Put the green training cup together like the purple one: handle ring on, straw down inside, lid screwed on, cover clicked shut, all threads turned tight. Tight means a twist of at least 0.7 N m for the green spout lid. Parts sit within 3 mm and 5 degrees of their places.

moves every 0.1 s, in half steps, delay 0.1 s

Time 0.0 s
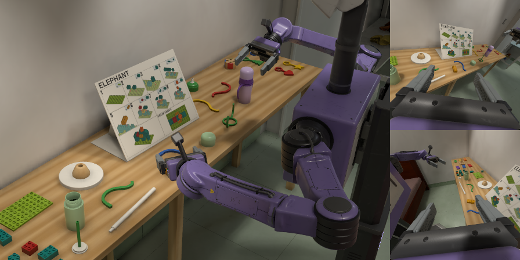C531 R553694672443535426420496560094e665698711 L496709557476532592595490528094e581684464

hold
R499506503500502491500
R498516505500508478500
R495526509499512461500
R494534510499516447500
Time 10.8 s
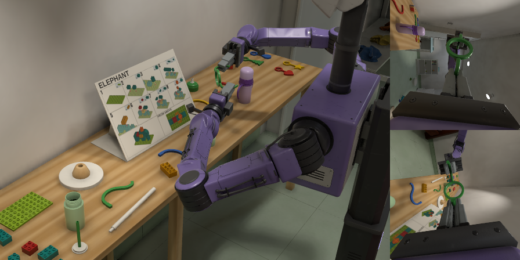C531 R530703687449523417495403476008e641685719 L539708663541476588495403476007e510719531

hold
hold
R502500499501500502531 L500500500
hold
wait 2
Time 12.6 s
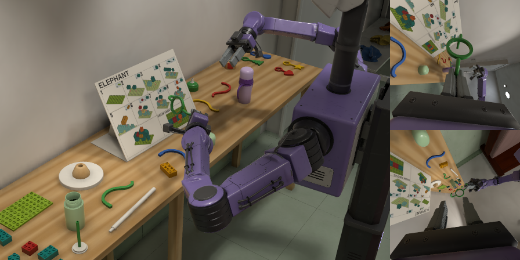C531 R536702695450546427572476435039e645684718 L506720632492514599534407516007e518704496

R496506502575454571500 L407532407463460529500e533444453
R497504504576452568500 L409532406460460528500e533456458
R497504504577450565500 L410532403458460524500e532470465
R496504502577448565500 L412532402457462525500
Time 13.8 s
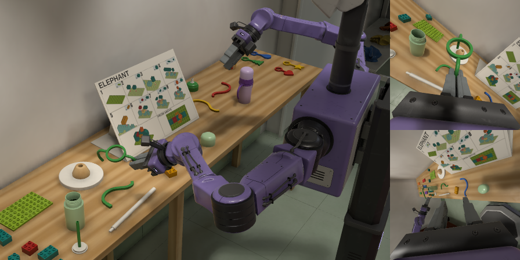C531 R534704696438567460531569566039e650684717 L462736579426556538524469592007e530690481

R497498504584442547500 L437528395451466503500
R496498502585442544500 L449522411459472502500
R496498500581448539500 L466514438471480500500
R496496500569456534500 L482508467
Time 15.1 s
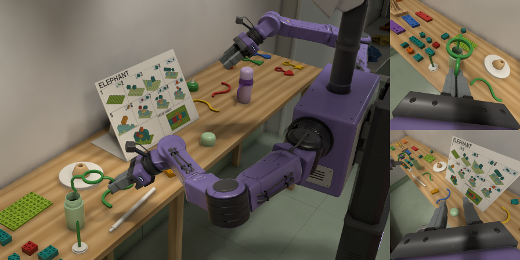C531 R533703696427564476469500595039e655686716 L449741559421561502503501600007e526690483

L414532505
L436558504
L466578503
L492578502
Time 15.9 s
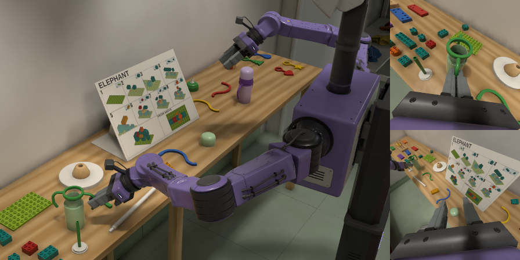C531 R533703696427564476469500595039e655686716 L434758560421561502503500600007e519694492

hold
L502498499
hold
L500500500
L498504501
L496508500
L496512500
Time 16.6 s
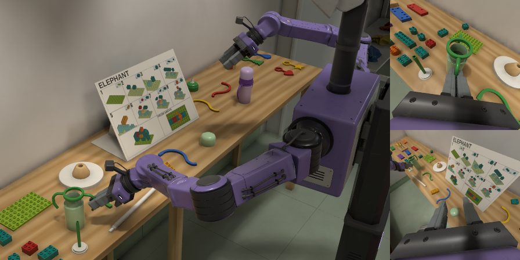C531 R533703696427564476469500595039e655686716 L434758560421561502503500600007e519694492

L496516500
L500522500
L502528499
L502532499
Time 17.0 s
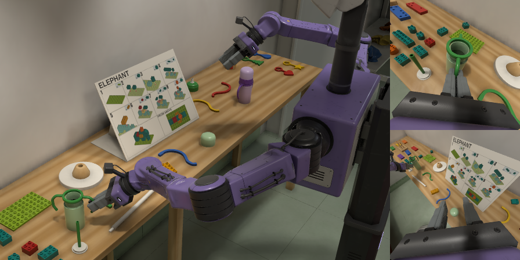C531 R533703696427564476469500595039e655686716 L434761560421561502503500600007e518694493

L502524499
L501514502
hold
hold
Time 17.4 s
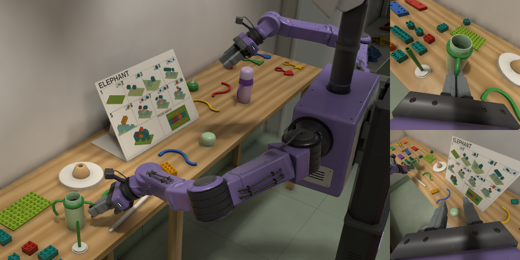C531 R532703696427564476469500595039e655686716 L434765560421561502503500600007e517696494

hold
L501500497500500500521
hold
hold
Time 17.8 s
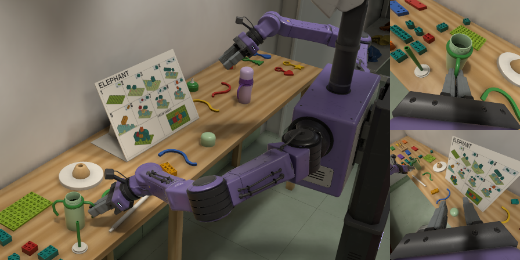C531 R533703696427564476469500595039e655686716 L434765560421561502503500600022e517696494

hold
L503496501
L520478500
L534456493500498500500
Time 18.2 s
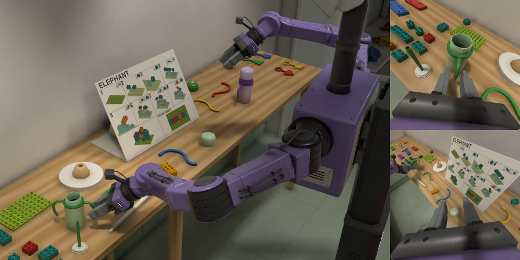C531 R533703696427564476469500595039e655686716 L434765560421561502503500600028e517696494

L536432469500490500500
L524422442502480499519
L508428419501472497500
L496444407501468497515
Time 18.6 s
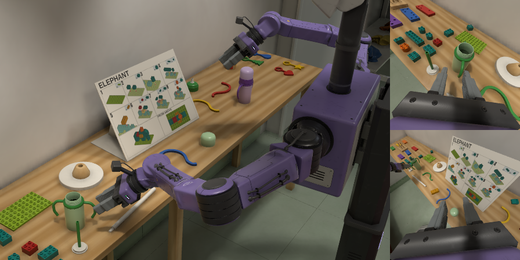C531 R533703696427564476469500595039e655686716 L440754554421561497497500600047e522693488

L491466411500470496500
L492484426501474497500
L494494454501482497500
L498498477
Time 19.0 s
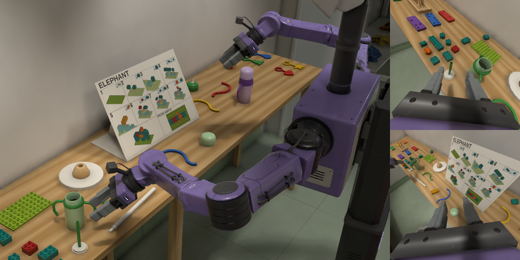C531 R533703696427564476469500595039e655686716 L439748540424563485480500598052e527691483

hold
hold
hold
L490520498500502500493
L480542496500504500482
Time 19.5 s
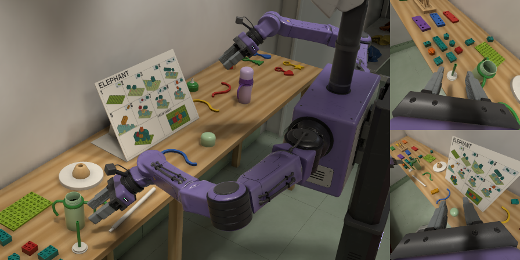C531 R533703696427564476469500595039e655686716 L438748538424563483477500597052e528691482

L468566493500506500500
L463574493500506500497
L461568492500506500500
L461556492
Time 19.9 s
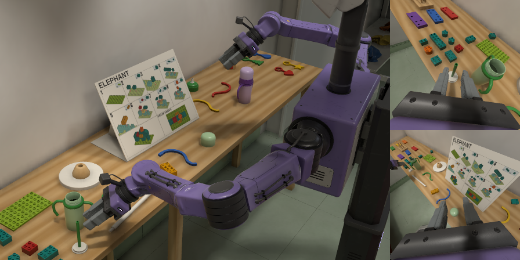C531 R533703696427564476469500595039e655686716 L434757537424563485480500598031e525692485

L466540494
L473528495
Le496514506
L493506499
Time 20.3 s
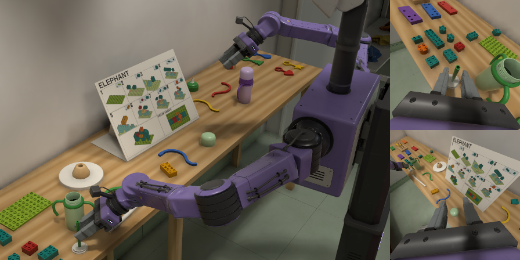C531 R533703696427564476469500595039e655686716 L428766536424563486482500598031e521694489

hold
L499498498498500501476
hold
L500500500
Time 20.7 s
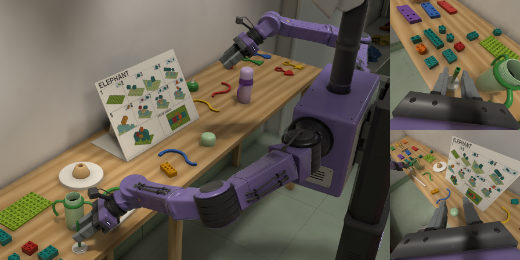C531 R533703696427564476469500595039e655686716 L427766536424563486482500598029e521695489

hold
hold
L500500500500500500497
L500500500500500500505
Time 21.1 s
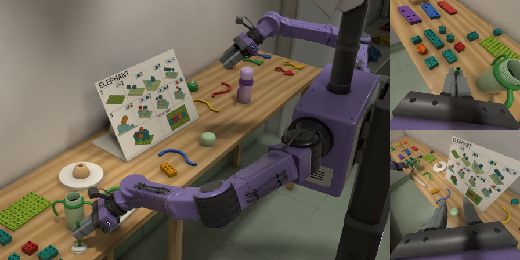C531 R533703696427564476469500595039e655686716 L427766536424563486482500598008e521695489

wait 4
R492514473502492508500 L500470500
R482530444503486516500 L504440503504502498500
R473544411506478526500 L515410517514504491500
R467550394506474532500 L533404537525508482500
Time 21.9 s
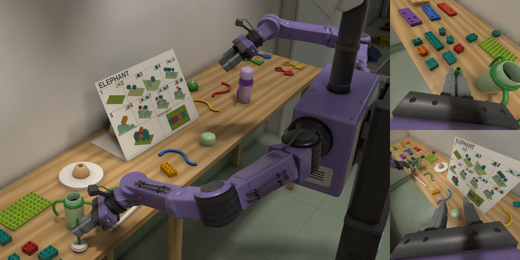C531 R531705693425561474466498594039e654686716 L427762536424563486482500598008e522694488

R461544381507470539500 L549412557535510472500
R456538375508466540500e448502516 L560428571545514468500
R451528373509466542500e428502516 L565436582552516464500
R447520370509464542505e411506518 L569436585555518467500
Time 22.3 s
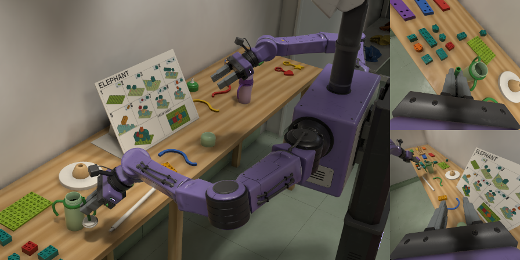C531 R525713674419547464452485587039e650686717 L434747544432574502486485598008e527690483

R443508370507464543500e396506514 L572434586558518468500
R441496371508464545512e384516508 L572430586559516470500
R439484372508464545500e380526499 L572428586560516472500e515498489
R437476373508464545511 L572424587560516472500
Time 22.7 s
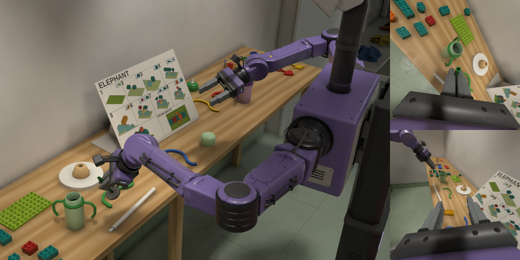C531 R515715652419529449441467574056e633687719 L446736558449579533490456589008e532689479

R437466377508464545500 L573422585561514474500
R436460380507464543500 L572418583564514476500
R434452385509464542500 L572416581565512478500
R435448391509466542500e376456448 L572416581565510478500
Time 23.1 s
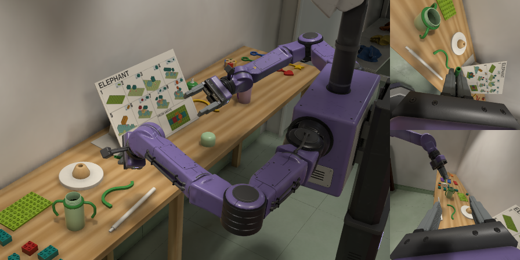C531 R504711631427512433438448559067e611691717 L458723573464569563487429570008e535689477

R443452408508472536500e395458446 L570414578564506476500
R455460428507478528500 L571416575562504477500
R473474457504488518500 L561428564555504481500
L551442551544502486500
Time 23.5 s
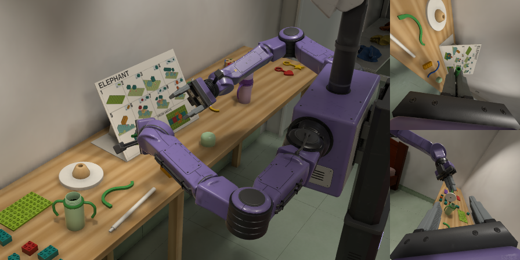C531 R494703614439501421441433545067e592684708 L470709586475544586479411540008e538689475

R497496495 L531466532527502492500
R498498501500500500500 L514482516514500496500
hold
L500500500
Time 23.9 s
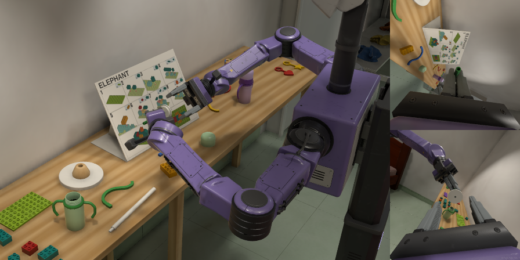C531 R493701611441499419443430543067e590683706 L477701593478528593474406522008e539689474

hold
hold
B504500506
B510500517
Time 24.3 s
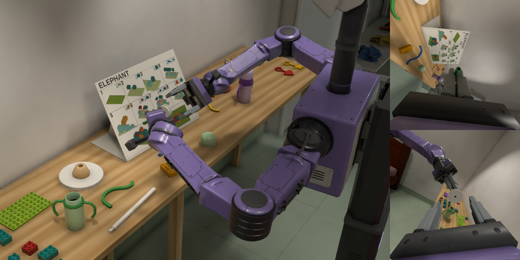C531 R493701611441499419443430543067e590683706 L477701593478527594474406521008e539689474

B518501531
R495504498 L495502498 B525501543
B532501553
R497502497 B538502561
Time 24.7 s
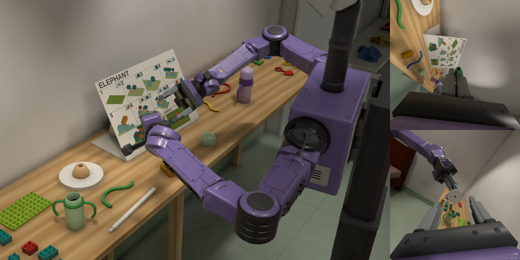C531 R486701604447499415440430538067e574683706 L471701585471528592472406519008e542689471

R499500498 L499500498 B542503571
B545503577
R499500496500498500500 B548503579
B549504580
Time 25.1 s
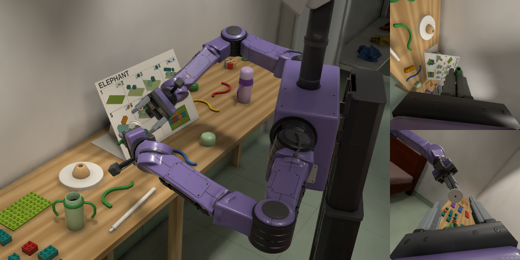C531 R468701584465499406434430526067e536683701 L458701562453528584469406514008e550689464

B549504581
B547504578
L502500498 B545503572
B541503567
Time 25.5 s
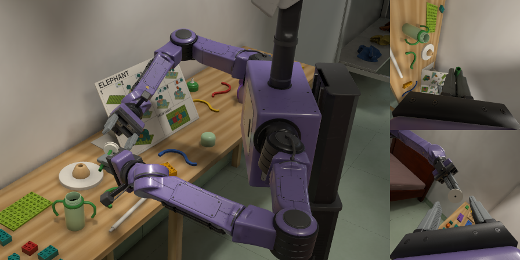C531 R453701556488499401429430509067e492682685 L448701532435528571466406506008e561689458

B536502559
B529502550
B523501538
R503498503 L503498503 B516501526
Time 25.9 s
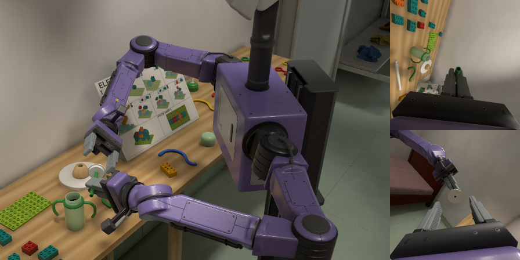C531 R446701532506499400429430497067e462682667 L446701508424528559466406500008e569689456

R503498505500502500500 L501498504 B508501513
R500500506 L498498506
hold
R501498502
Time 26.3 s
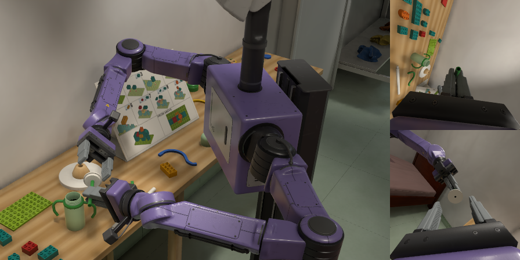C531 R445701526510499401429430494067e454683662 L445702502421528555466406498008e571689455

hold
hold
hold
hold
